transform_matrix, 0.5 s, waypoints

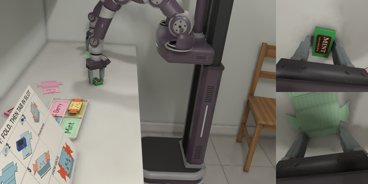R 523 -412 12, 0 -1 -100, 100 -8 0, 79. L 458 71 15, -1 0 -100, 83 56 0, 54. Base. Camera 310 1531 712, -5 -89 -46, -100 2 7
right matrix: 0.076 0.997 0.004 0.523 0.997 -0.076 -0.009 -0.412 -0.009 0.005 -1.000 0.012; gripper: 0.079
left matrix: -0.564 0.825 -0.006 0.458 0.825 0.564 0.000 0.071 0.003 -0.005 -1.000 0.015; gripper: 0.054
base: 0.000 0.000 0.000

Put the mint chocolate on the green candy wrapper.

right matrix: 0.076 0.997 0.006 0.523 0.997 -0.076 -0.010 -0.412 -0.009 0.006 -1.000 0.012; gripper: 0.068
left matrix: -0.564 0.826 -0.006 0.457 0.826 0.564 0.000 0.071 0.004 -0.005 -1.000 0.015; gripper: 0.048
